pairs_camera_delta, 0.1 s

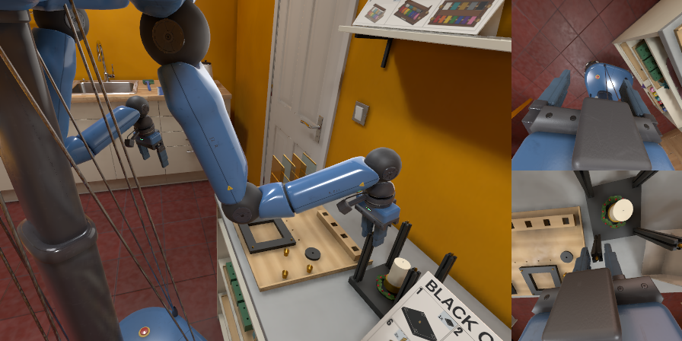R 305 171 733, 13 82 55, 41 46 -79, 29. L -391 -42 1094, 4 78 63, 85 30 -43, 94. Base. Camera 671, 6 -87 -48

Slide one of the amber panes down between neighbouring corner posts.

R: position x=+1 y=-21 z=-11 rotation rx=+0.0 ry=-0.2 rz=-0.1 | L: position x=+0 y=+0 z=+0 | base forward=+0 left=+0 turn_left=+0.0
